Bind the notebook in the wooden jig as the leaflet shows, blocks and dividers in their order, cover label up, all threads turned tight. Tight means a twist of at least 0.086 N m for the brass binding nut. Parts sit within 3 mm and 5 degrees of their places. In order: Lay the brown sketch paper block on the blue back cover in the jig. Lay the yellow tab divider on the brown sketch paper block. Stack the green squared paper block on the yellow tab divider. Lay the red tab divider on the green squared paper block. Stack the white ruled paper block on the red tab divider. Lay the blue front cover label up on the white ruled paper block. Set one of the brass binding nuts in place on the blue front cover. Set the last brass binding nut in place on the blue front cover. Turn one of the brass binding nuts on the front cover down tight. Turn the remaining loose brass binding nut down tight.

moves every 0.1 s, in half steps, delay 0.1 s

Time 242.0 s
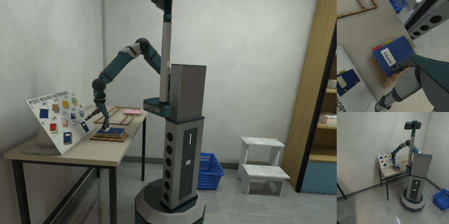C514 R396594537441580499580559503091t516492624i522597626m504599625e458478572

R510510530499622502500i499506499m501503500
R518510528499624502500i499508498
R523510523499624502500
R528510517500622500500i499510497m501503501
R530508511500622500500i499512497
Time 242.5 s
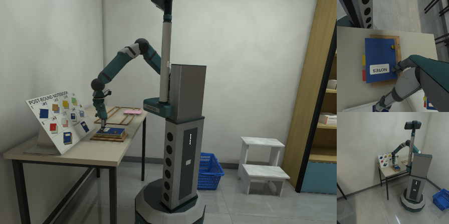C514 R401594545470580552539560430090t516492624i521595627m504600625e457477574

R530508504500622500500i499513496
R530508496500622500500i499514496m501504500
R530510488500620500500i498515495m501504500
R526510482500620500500i498516495
R523508477499618498500i498518494m501505500
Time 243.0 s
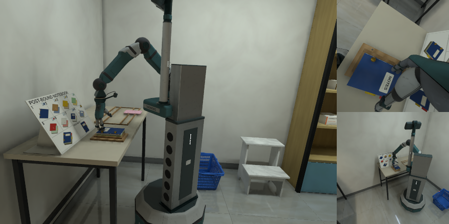C514 R411594545531580551457560432090t516492624i521595627m504600626e459475576

R515508473501618498500
R508508469499618498500i499519493m502506500
R502508468499616498500i499520493
R495508468499616498500i499521492
R488510470499616498500i499521491m502506499
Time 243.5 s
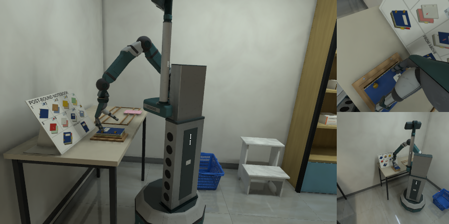C514 R416594536560580498420560502091t516492624i521596627m503600626e461474576

R482510472499616498500i499522491
R475510478499616498500i499523490m503507499
R472510483499616498500i499524490
R470510489499618498500i500524489
R470512496501618498500i500520490m501507499
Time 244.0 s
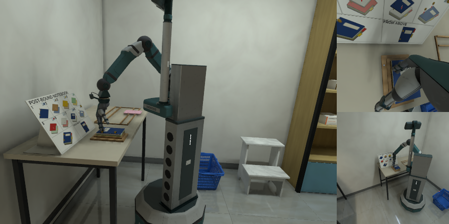C514 R410594527529580447460560569096t516492624i520612622m506600625e461474574

R470508498499616498500i501495502m500509499
R469508502500618500500i501487506m500511499
R473508507500618500500i501487506m500511499
R476508511500612500500m499511499
R484508509499572502500i500497501m499512499
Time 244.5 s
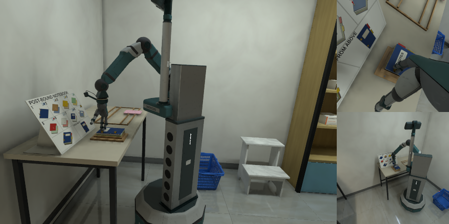C514 R400594528470580448541560569095t516492624i522605624m505599625e460476573

R493506504499528502500i499497501
R499496502
R504486501498494501500i499497501m500511500
R514486496498454501500i499497500
R522490490498410501500m500504500
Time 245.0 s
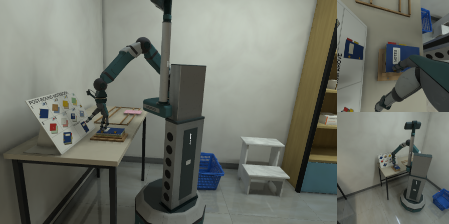C514 R399592529462580454552560561096t516492624i521602626m504609625e461475574

R526494489500388500500i500501500m500494501
R527498493500384500500i501503499m500491501
R527500501500384500500
R528500505500384500500m500496500
R526498512500384500500i500503499
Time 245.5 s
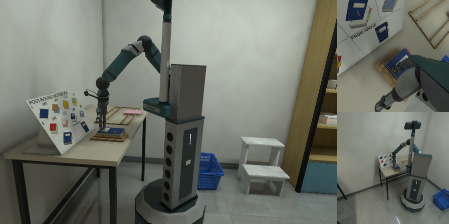C514 R407591527518580443477560576093t516492624i521598627m504602626e462473575

R523500517500386500500
R518500522500386500500
R515500525500386500500
R507500527500386500500
R502500529500386500500
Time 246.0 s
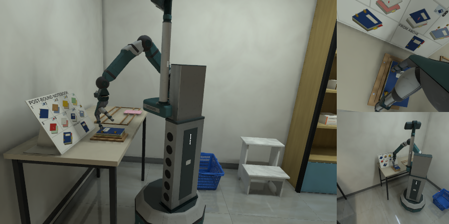C514 R414591534559580485423560519092t516492624i521598627m504602625e461473577

R495500528500386500500
R490500525500384500500
R483500523500384500500
R481500520500382500500
R475500513500380500500
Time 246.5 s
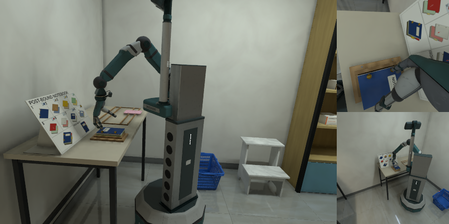C514 R411591543542580543444560443092t516492624i521598627m504602625e459475576

R474500505500380500500
R473500499500380500500
R474500495500378500500
R476500488500376500500
R480500481500378500500
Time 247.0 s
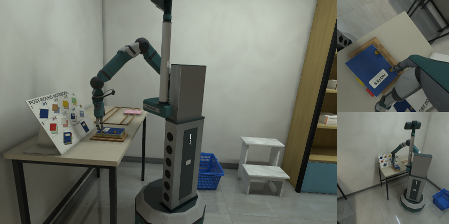C514 R402591544482580557524560424092t516492624i521598627m504602625e458477574

R487500476500378500500
R493498475500376500500
R499498473500376500500
R505500474500378500500
R515500477500380500500
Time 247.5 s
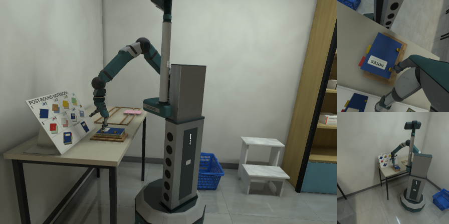C514 R398591535441580510579560487092t516492624i521598627m504602625e461476572

R518500483500388500500
R512498491500428500500
R505500496500472500500
hold
R500500500500500500500
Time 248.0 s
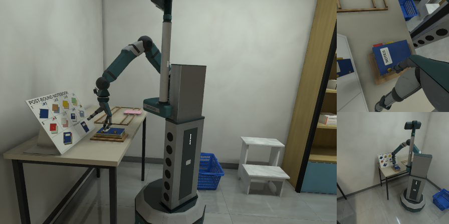C514 R401591531447580472571560537092t516492624i521598627m504602625e463474573

R500500500
R498500501
R491502505500502500500
R484502509500504500500
R480504510500504500500
R479508508500504500500
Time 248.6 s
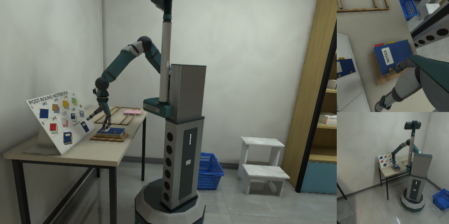C514 R398592532446580473571560536092t516492624i521598627m504602625e461475573

R486512504
R494514500
R498514499
R499512502500508500500
R495510514500548500500i500501499
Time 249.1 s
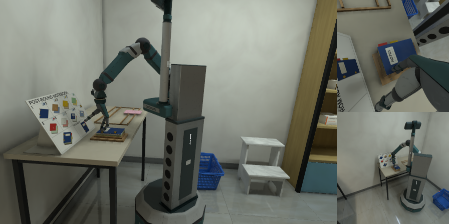C514 R396594533446580474572560535091t516492624i521597627m504600625e459477572

R494510524501592502500i500502499
R498508530499616502500m500503500
R502508531499622502500i500510496m501504500
R510508530499622502500i501512496m501505500
R518508528501624502500i501513495m501505500
